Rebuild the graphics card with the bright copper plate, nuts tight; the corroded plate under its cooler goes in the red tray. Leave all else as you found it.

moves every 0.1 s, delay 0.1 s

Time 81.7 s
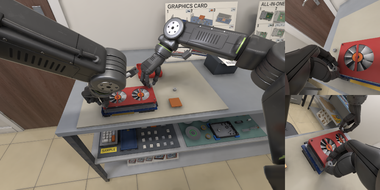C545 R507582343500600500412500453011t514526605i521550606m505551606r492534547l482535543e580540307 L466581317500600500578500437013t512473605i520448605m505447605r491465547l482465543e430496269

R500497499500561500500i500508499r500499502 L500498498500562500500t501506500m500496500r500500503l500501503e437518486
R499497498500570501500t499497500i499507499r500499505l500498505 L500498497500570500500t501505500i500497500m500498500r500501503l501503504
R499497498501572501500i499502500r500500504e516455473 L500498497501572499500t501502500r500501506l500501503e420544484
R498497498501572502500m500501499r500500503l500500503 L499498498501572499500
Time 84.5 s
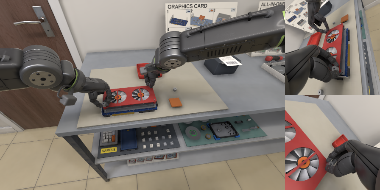C545 R507582343501600498455502589006t514529604i521546605m505550605r492533550l482533545e582514295 L465582317499600499435498424007t513470604i521452605m505450605r492467549l482467544e387525261

R501499501501431502500 L500498500502430499500
R501498502501431503500 L500498500502430500500e550465524
R501499502501431503500 L500499500502430500500t501488496m500508497r500499499l500499499e564459523
R501499501500431503500t498514495r500501499l500501499 L500499500501431501500e581449514
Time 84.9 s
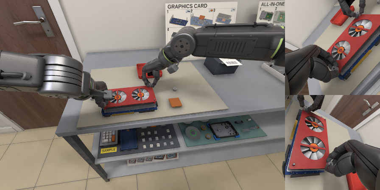C545 R507581343503600499406503533006t514529604i521546605m504549605r492534548l482534544e591528298 L466581317501600498506498400007t512470603i520452605m505449605r492466548l482466544e398513265

R500499501499434503500e471527525 L499499499501435501500e587449505
R499499500499439503500t497511496m500495497 L498499499501440502500t501490497i498507498m500507498e582460500
R499499500499456502500t499504499i499497499m500497499 L498498499501456501500t501496499i499503499m500503499e559476499
Rt500499500i500499500m500499500r500499501l500499501 Lt500500499i500499500m500499500
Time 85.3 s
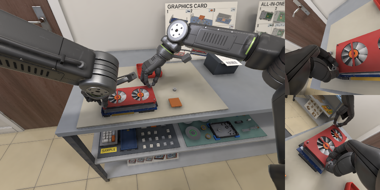C545 R507581343501600500407501464006t515530604i521548605m504550605r492535548l482535543e584538305 L466582317501600499570499428007t512471604i520452606m505450605r492465547l482465543e423497269

Rt500498500i500501500m500501500 Lt500501500m500498500
Rt499497500i500501500 Li500498500m500497500
Rt499497500i500502499m500502499 Lt500501500i500498500m500497500
Rt499495500i500505500m500504500 L500500499t500503500i500495500m500495500r500500501l500500501
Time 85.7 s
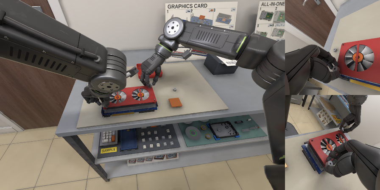C545 R507581343500600500413500451010t515527604i522550606m504551605r492534549l482534544e580540307 L465581317500600500580500439012t512473604i521449606m505447605r492465547l482465543e431495268

Rt499495500i500508499m500505500r500500503l500500502 Lt500505500i500494500m500497500r500502502l500502502
Rt498496500i499507500m501504500l500500503 Lr500501505l500502504
Ri499503500r500499503 Lr500501504l500501503
Rm501501500r500500502l501498503 Ll500500502
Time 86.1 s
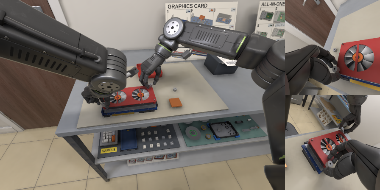C545 R507582343500600500413500451021t514522604i521557605m505556605r492534551l482534546e580540307 L466581317500600500579500439021t512477604i520443606m505444605r492466551l482467546e432495268

R499499498t499500500i499499500r500500504l501499503 L499500499r500500502l500500501
Ll500500501
Rr500500502 Lr500500503l501501503
R499499499l500500501
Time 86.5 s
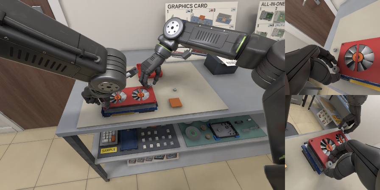C545 R507581343500600500413500451022t513522604i520556605m505556605r492534555l482533549e580540307 L465582317500600500579499439022t512478604i520443606m505444605r492466553l482467547e431495268

hold
Ll500500501
hold
R499499499500508500500 L499499499500509500500
R500499499500529500500 L499499499500529500500
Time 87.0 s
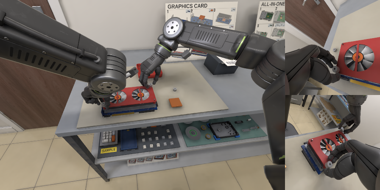C545 R507581343500600500413500451022t513522604i520556605m505556605r492533555l482532550e580540307 L465582317500600500579499439022t512478604i520443606m505444605r492466555l482467550e431495268

R500499499501550500500e532484480 L499499499500550500500e448512490
R500498498501565500500 L500498498500565500500e424530491
R499497498501570501500 L500498498501571499500
R498496498501571502500 L499498498501572499500e419548484
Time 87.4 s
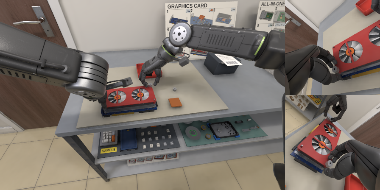C545 R507582343503600500400503503022t513522604i520556605m505556605r492533555l482532550e587535302 L465581317500600498536498407022t512478604i520443606m505444605r492466555l482467550e418498266

R498496498501571503500 L498498499502571499500e429551483
R499497497501570503500e484453484 L498498499502571499500
R500497497501571502500e476467495 L498499500502571499500e451558493
R500498499502572501500 L499499501501572498500e462565503
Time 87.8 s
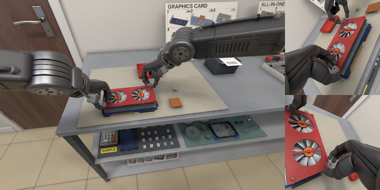C545 R507581343502600498432503573022t513522604i520556605m505556605r492533555l482532550e589520295 L466581316499600498458497409022t512478604i520443606m505444605r492466555l482467550e395512261

R499498501503574501500 L499500502501573498500
R499499502503575500500e437472507 L498500501500574497500
R499499501503575499500t500504500i500498500m500497500e427472505 L499500500500575497500t500497500i499505499m500503500
R500499499502575498500t500505500i500496500m500495500e415469496 L501500499499576496500t500496500i499507499m500505500
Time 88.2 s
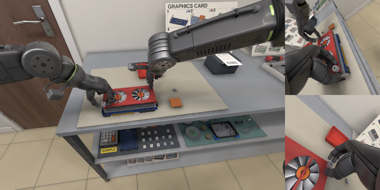C545 R507581343499600498507502600021t513522604i520556605m505556605r492533555l482532550e576511296 L465581317497600499406497467022t512478604i520443606m505444605r492466555l482467550e386531264

R501499499502570498500t500505500e420477494 L502500498499571496500i500506500
R501498499502549498500t500505500i500496500m500495500 L503499498499550497500t500496500i500499500m500505500
R500497499502527499500t500504500i500496500m500495500 Lt500497500i500498500m500499500
R500498498t500500499i500496500m501500500 Lt500497501
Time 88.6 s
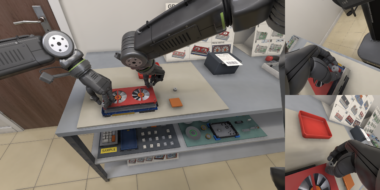C545 R507582343499600499569501572012t512527605i520552605m505551606r492533555l482532550e553503295 L465582317500600500407500536013t512473604i520447605m505449606r492466555l482467550e393539275

Rt500499499i500496500m500500499 L501499498t500497500
R500499499500500499500t500499500i500495500 L501500499500500500500t500499500i500501500m500502500
R500499499500496500500t501506499i499498499m499495498 L501500499500496500500t501494497i499504499m500505498r500500499l500500499
R500499499500482500500t501511498i499497498m499493498r499501498l500500498 L501500499500482500500t502488496i499507498m500508497r500500497l501500498
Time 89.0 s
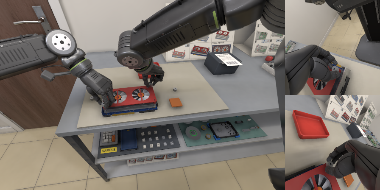C545 R507581343500600500572500569011t512526604i520549606m505552605r492533555l482532550e550503294 L465581317500600500409500540013t512472605i520446605m505448606r492466555l482467550e394539276

R501499498500466500500t501513496i499496497m500492497r500500497l501500498 L500499499500466500500t502486495i499507498m500507497
R501499498500451500500t501510497i499496498m500493498 L500499498500451500500l501500498e478489471
R501499498500440500500t500510497r500500498l501500498e563518504 L501498498500440500500m500507498r500500498l500500498
R501499499500434500500t499512496i499496499m500492497r500500498e573530506 L501498499500434500500m500507497r500500498
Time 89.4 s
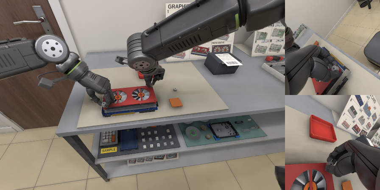C545 R507581343500600500542500591007t514529604i520548604m505550605r492534552l483532548e557503294 L465582317499600500400499503008t513470604i520449605m505449605r492466553l483467548e390538271

R501499499500432501500t499513495r500500498l500500498 L501498499501432499500t501489496i499505498m500508497r500500498l500500498
R501499499500431501500i499495498m500491496r500500498l500500498 L501498499501432498500r500500498
R501499499501431501500m499491496r500500498 L501498498501432498500
R501499500501431501500r500500498l500500498 L501498498501432498500r500500498l500499498e523461501
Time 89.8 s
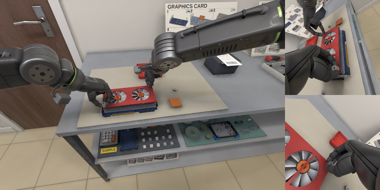C545 R507582343501600498468502595007t514530604i520548604m506551606r492534550l483533546e579512295 L465582317498600499425498433008t513470604i520449604m505450605r492466550l482467546e386528262

R501499500501431502500i499496499l500501498 L501498499502431499500
R501498501501431503500 L501498500502431500500
R501499501501431503500t498514495r499501499 L501498500502430500500r499499499l500499499e554462525
R500499501500431503500 L501499500502430500500e572450520
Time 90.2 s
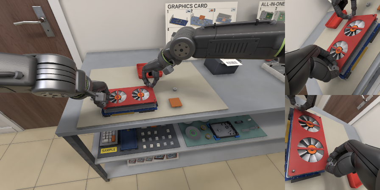C545 R507581343503600499411503545007t514529604i519548605m505550605r492533549l482533544e591525297 L465582317500600498492498400008t513470604i520449604m505450605r492467549l482466544e394516264

R500499501499431503500 L500499500502431501500e586444511
R499499500499435503500 L499499500501435502500e590448503
R499499500499443503500t497510497i500496499m500495498r500501499l500501500 L499498500501444502500t501492497i499504499m500505498r500499499e576465502
R498499499499462502500t499503499i500498499m500498499r500501500l500501500 L499498499501462501500t500497500i500501500m500501500r500499500
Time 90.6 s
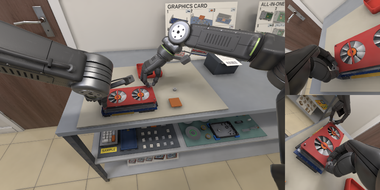C545 R507581343501600501404502473007t514529604i519549605m505549605r491534548l482534543e586538304 L465582317501600499562499421008t512470604i520449604m505450605r491466548l482466543e418500269

Rt500499500i499500500m500500499r500499500l500499500 Lt501500500i500499500m500499500r500501500
Rt500498500i499501500m500501500r500499500l500499500 Lt500501500i500498500m500498500r500501500
R498499499500503500500t499498500i499502500m500502500 L499499499500503501500i500497500m500497500
R499499499500524500500t499498500i500502500m500503500 L499499499500524501500t500501499i500497500m500497500
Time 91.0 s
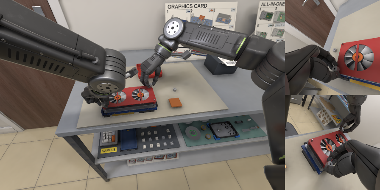C545 R507581343500600500413500451011t515527605i519550605m505550605r492534548l482533543e580540307 L465582317501600500579500439012t512473604i519448604m505449605r492466548l482466543e430496269

R500499499500546500500t499495500i500505500m500506500r500500501l501500501e529486482 L499499499500546500500t500502499i500497500m500497500
R500498499500563500500t498495500i501505500r500501504l501500503 L499499498499563500500i500499500m500498500e435520486
R499497498500570500500t498497500r500500504l501499503 L500498497500570500500i500501500e422533485
R499497498500572502500l500500504 L499498498500572499500t500501500i500501500m500498500r500500501l500500501e418546485
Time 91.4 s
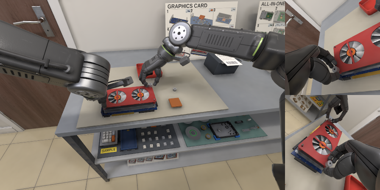C545 R507581343502600500400502499021t514522605i520555605m505556605r492534550l482533545e587536303 L465581317500600499540499409017t512475603i520445604m506445605r492466548l482466543e419497266

R498497498501571502500i500501500r500500502l500500503 L499498499501572499500t500502501i500499501r500501502l500500502
R499497497501570502500r500500502e488455484 L498499499501572499500r500500504l500501502e436555485
R499497497501570502500 L499498500502572499500t501502501i500498501l501501505e448559491
R500498499502571502500r500500502l500500502 L499499500502571498500r500500503
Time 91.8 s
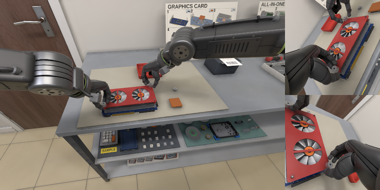C545 R507581343502600498429503570022t513522605i520556605m505557605r492534553l482533549e590521295 L466581316499600497462497408020t512477604i520445605m505444605r492467550l482466545e396511261

R500499501503572501500 L499499502502571497500
R500499501503573500500r500500502 L499500501501572497500r500500502
R500499501502574499500t500502500i500499500m500498500e431474507 L500500501500574497500t500498500i500502500m500502500r500500503l500500502
R500499500502575499500t500505500i500496500m500495500e418470499 L501500500500575497500t500495500i500506500m500505500
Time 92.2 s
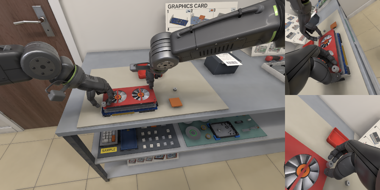C545 R507581343499600498501502600022t513522605i520556605m505556605r492534555l482533550e577511296 L465581317497600499408497462021t513478605i520444606m505444605r492466553l482467549e387528263

R501499500502574498500t500505500e414473493 L502499499499574497500t500495500
R501499499502556498500t500505500i500495500m500495500 L502499498499557496500t500495500i500506500m500505500
R500498499502533498500t500505500i500495500m500495500 Lt500495500i500501499m500501500
Rt500505500i500495500m500495500 Lt500496500m500499500
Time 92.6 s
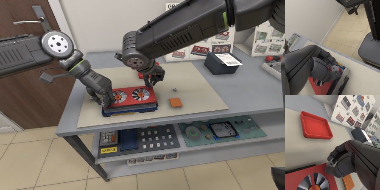C545 R507582343499600499567501574012t513527605i520552605m505551606r492534556l482533550e554503294 L465582317499600500406499534011t513472605i520449606m505448606r492467555l482467550e392538274

Rt500500499i500495500m500500499 L501499498t500499499i500503499m500502499
R501499498500501500500t500499500i500495500 Lt500494498i499506499m500505498r500500499l500500499
R501499499500499500500t501507498i499498499m500495498l500500499 L501499499500498501500t501488495i499509498m499508497r500500497l500500498
R501499499500487500500t501512497i499496498m500492498r500500498l500500498 L501499499500487501500t501486495
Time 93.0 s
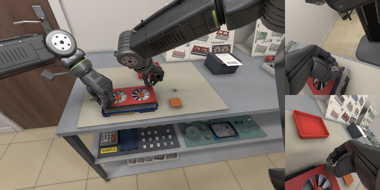C545 R507581343500600500573500569010t512527605i520548606m505552605r492534556l482533550e550503294 L465581317500600500409500541009t513472604i520451605m506449605r492467555l482467550e394539276

R500499498500471500500t501513496i499495497l501500498 L500499499500471500500t501489496i499505498m500505498l501500498
R501499498500455500500i499495498m500493497r500500497l501500498 L501499499501455500500t501490497r500500498l501500498e480489474
R500500498500443500500t500513496i499494498m500492497l501501498e559513503 L501499499501443500500r500500498
R500499499500436500500t500514495m500492496r500500498e572527506 L501498500501436500500t501489497m500506498r500500498l500500498
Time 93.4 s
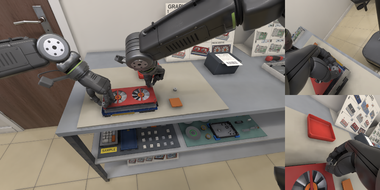C545 R507581343500600500546500589007t514529604i520548605m505550606r492534553l482533548e556502294 L465582317499600500400499508008t513471604i520452605m506449605r492467552l483467548e390538272

R500499499500432501500t500515495i498493498m500491496r500500498l500500498 L500498500500432499500t501488496i499507498m499507497r500500498l500500498
R501499499500431501500r500500498l500500498e572544503 L500498499501431498500t501487495m499508497r500500498
R501499499501431501500r500500498 L500498499501432498500t501486495m499507497r500500498l500500498
R501499500501431501500r500500498l500500498 L501498499501432498500i498508497r500499498
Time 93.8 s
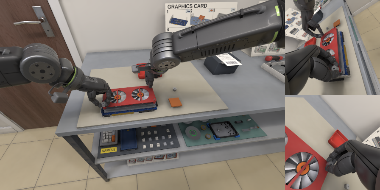C545 R506581343501600498473502596006t513530605i520547605m505550606r492534551l482534546e578511295 L465582317498600499422498438007t513470604i521451605m505450605r492467550l482467545e386528262

R501499500501432502500 L500498500501431499500l500499498
R501499501501432502500i499494497r500501498l500501498 L500499500502430499500e541463518
R500499501501431502500 L500499500502430500500
R500499501500431502500 L500499500502431500500t501488496r500499499l500499499e564458522
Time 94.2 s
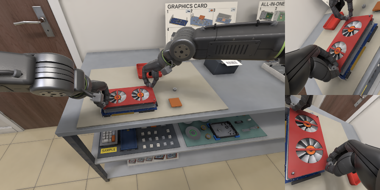C545 R507581343502600499414502551007t514529605i520548605m506550606r492534549l482534544e591525296 L465582317500600498487498401007t513470604i521452605m505449605r492466548l482466543e394515263

R499500501499431502500t498516494i499494498r500501499l500501499 L499499500502431501500e578452515
R499500500499434503500e470525525 L498499499502434501500e585453507
R499499499499439503500t497513495i499495498m499492496 L498499499501440501500t501489496i498506498m500506498r500499500e575467505
R498499499499456502500t499505498i499497499m500496498 L498499499501457501500t500495498i499503499m500502499
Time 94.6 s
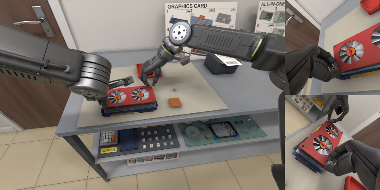C545 R507581343501600501402501478006t515530604i521549605m506550606r492535548l482535543e587538303 L465582317501600499558499419007t513470604i521452605m505450605r492465547l482465543e416501269

Rt500499501i499500500m500499500r500499501l500499501 Lt499500500i500499500m500499500r500501500
Rt500498501i499501500m500501500 Lt500501500m500498500r500501500
Rt499498500i500501500m500502500 L499499498i500498500m500497500
Rt499498500i500502500m500503500 Lt500501499i500498499m500497500
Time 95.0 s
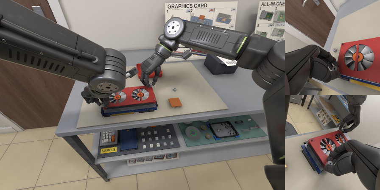C545 R507581343499600500413500451010t516528605i520551606m505551606r492534548l482534543e580540307 L465581317500600500579500439011t513473605i521450605m505449605r492465547l482465543e429496269

Rt499495499i500504499m500505499 Lt499503499i500495499m500495500r500500501l500500501
Rt498494499i500506499m500505499r500500502l501499503 Lt499505500i500493500r500501503l501502502
Rt497495499i500504500m500504500r500500505l500499503 Li499495500l500502504
Rt498498500 Li499498501r500501505l500501503
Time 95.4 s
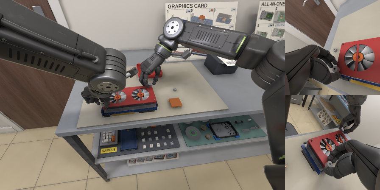C545 R507581343500600500413500451020t515523604i520555605m505556605r492534549l482534545e580540307 L465581317500600500579500439020t513477604i521445605m505444605r492466549l482466544e429496269

R500499499500508500500 L500499499500508500500t500501500l500500502
R500499499500529500500r500500502l500500501 L500499499500529500500l500499503
R500499499500550499500e532486480 L500499499500550500500r500500502l500500501
R500498498500565500500t499500500m500499500r500500502l501500501 L500499498500565499500r499499503l501501503e433521485
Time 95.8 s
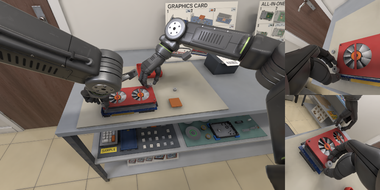C545 R507581343501600500406501466022t513522605i520556605m506557606r492534554l481533547e582539306 L465581317500600499568500426022t513478604i520444606m505443605r492467553l482466548e427496268

R499497498501571501500l501499503 L499498498500571499500
R498497498501572502500l500500501e512451473 L499498498501572499500l500500501e421546483
R498497497501571503500l500500501 L498498499501572499500l500500501
R499497497501570502500l500500501e484451484 L498499499502571499500
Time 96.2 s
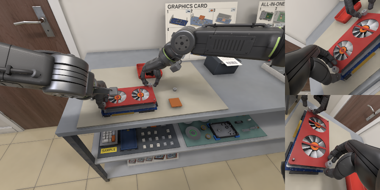C545 R507581343502600500409502542022t512522605i520556605m506556606r492534555l482533549e591529298 L466581317500600498497498400022t513478604i520444606m505443605r491466556l482467550e405504264

R499497498501570502500 L499498500502571498500e452558493
R500498500502572501500 L499499501502572498500e461566504
R500499501502574501500i499501500 L499500502501573498500
R500499501503575500500e436471506 L498500501501574497500
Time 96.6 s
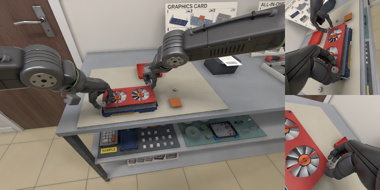C545 R507581343500600497466503594022t512522605i520556605m506556606r492534555l482533550e584515295 L466581317497600498426497433022t513478604i520444606m505443605r491466556l482467550e389521261

R500499501503575499500t500504500i500496500m500496500e429475505 L500500500500575497500t500497500i500504500m500503500
R501499500502575498500t500505500i500495500m500494500e420477500 L501499499500576497500t500496500i500506500m500504500
R501499499502570498500t500505500i500495500 L502499499499571497500m500504500
R500498498502549498500t500505500i500494500m500494500 L502499498499550497500t500496500i500504499m500504500
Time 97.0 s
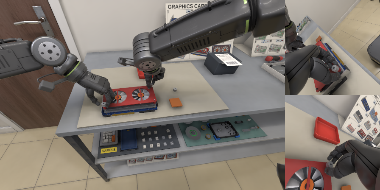C545 R507582343499600499547502588014t512525605i520553605m506552606r492534555l482533550e564506296 L465582317497600501400497508016t513475604i520447606m505446605r491466556l482467550e389536269

Rt500505500i500495500m500494500 Lt500497500i500500499m500505500
R500499498t501500500i500494500m500499499 L502499498t500497500m500502500
Ri500494500e493499500 Lt500496500m500499500
Rt501507498i499497499m499495498 Lt500499499m500501499
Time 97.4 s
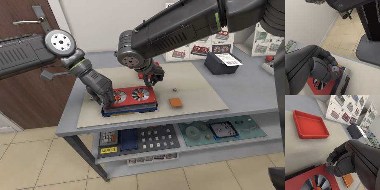C545 R507581343500600500572500569010t512527605i520548606m506551606r492534555l482533550e551504295 L465581317500600500408500540012t513473604i520448605m505449605r491466556l482467550e393539276

R500499499500496500500t501513496i498495497m499491497r500500498l500500498 L501500499499496500500t501495499i499503500m500504499r500500498l500500499
R500499499500482500500t501517494i498493496m499489496l501500498 L501500499500482500500t501494498l501500498
R501499499500467500500i498492496r500500497 L501499499500466500500r500500497e484493480
R501499498500451500500t500511497i499495498m500492497l501501498 L500499499500451500500t500493498i500502499l501500498
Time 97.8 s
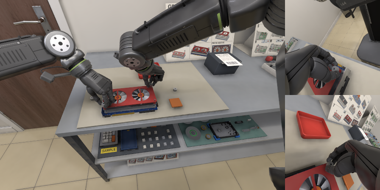C545 R507582343500600500565500576007t513529604i520547605m505549606r492534554l482533548e552504295 L466582317499600500405500531010t513472604i519449605m505450605r491466554l482467549e393540275

R501499498500440500500r499500498l500500498e561514500 L500499499500440500500t501492498i500503499m500504498r500500498l500500498e480480467
R500499498500434501500t500513496i499494498m500491496r499500498l500500498e573530505 L501499499500435499500t501491497i500504498m500505497r500500498
R501499499500432501500t500515495r500500498l500500498 L501498499501432499500t501491497i499505498m500507497r500500498l500500498
R501499499500431501500m500490495r500500498 L501498498501432499500t501489496i499506498r500500498
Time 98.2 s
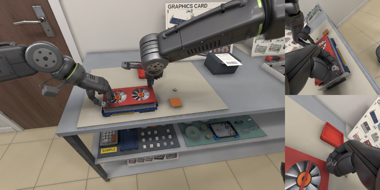C545 R507581343500600499506501600007t513529605i520547605m505550606r491534551l482533546e569507295 L465582317498600499406498466008t513471604i520449605m505450605r491466552l482467547e387534266

R501499499501431501500r500500498l500501498 L501498498501432498500t501487496r500500498l501499498
R501499499501431501500r500500498 L501498498501432498500m500507497r500500498e523460500
R501498500501431502500m499489495r500501498 L501498499502431499500t502488496i499506498r500499498l500499498
R501498500501431502500 L501498500502430500500r500499498
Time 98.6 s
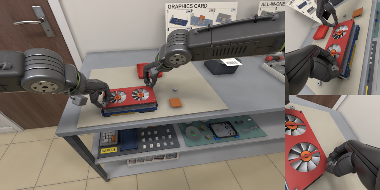C545 R507581342502600498434503575007t513529605i520547605m506550606r492534549l482534544e587518295 L465582316499600498455498411008t512470604i520450605m505450605r492466550l482466545e389521261

R500499501501431503500 L501498500502430500500e555462525
R500499501500431503500 L501499500502430501500e572451520
R500499500499432503500e478534525 L500499500502431501500e585447512
R500499500499435503500t498516494r500501499l500501499 L499499500501435502500r500499499l500499499e587452505
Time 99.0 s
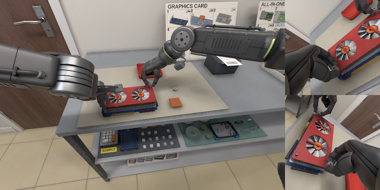C545 R507581343503600500400502509007t514528605i520547605m506549606r492535548l482534544e591533300 L466582317502600498530498405008t512470604i520450605m506450605r492465548l482466544e405508268

R499499499499443502500t498511497i499496499m499493497 L499498500501444502500t502492497i499504499m499505498e577466502
R499499499499462502500t499503499i500498499m500498499r500500499l501500500 L499498499501462502500t500497500i500501500m500501500r500500499l501500500
Rt500499500i500500499m500500499r500499501l500499501 Lt500499500i500499500m500499500r500501501l500501501
Rt500498500i500501500m501501500 L499499499t500501500i500498500m501498500
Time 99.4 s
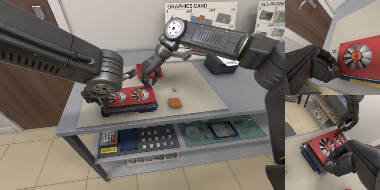C545 R507581343500600500411500454008t514528605i521548606m505550606r492535547l482535543e581540307 L465581317501600500577500436009t512472604i520450605m505450605r492465547l482465543e428496268

R499499499500503499500t500498500i499502500m500502500 L499499499500503500500i500497500m500497500
R499500499500524499500t500498500i499502500m500502500e516491490 L500500499500524500500t500501499i500497500m500497500
R499500499501546499500t499494500i500507500m500507500r500500501l500500501 L500500499499546500500t500503499i500496500m500496500
R500499499500563500500i500508500r500499503l500500502 L500500498500563500500t501503499i500498500m500497500e434521488
